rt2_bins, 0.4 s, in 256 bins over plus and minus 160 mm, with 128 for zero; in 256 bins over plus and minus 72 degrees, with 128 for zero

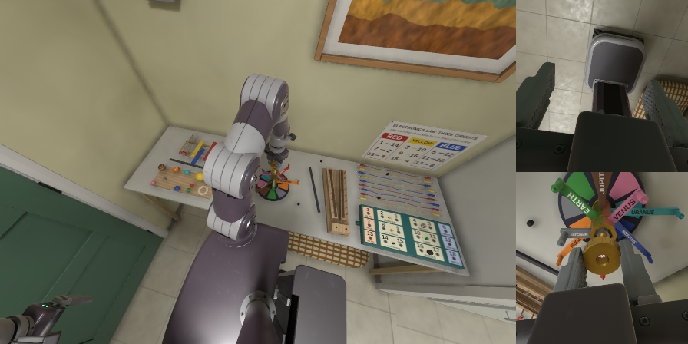R 3 -539 247, 0 0 -100, 89 -45 0, 37. L 423 159 313, 0 0 -100, 0 -100 0, 94. Base. Head -75 58. Camera -41 -69 923, 14 -51 -85, -97 -26 0

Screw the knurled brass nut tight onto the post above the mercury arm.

0 127 126 124 128 128 128 162 128 128 128 128 128 128 0 128 128 128 128 128
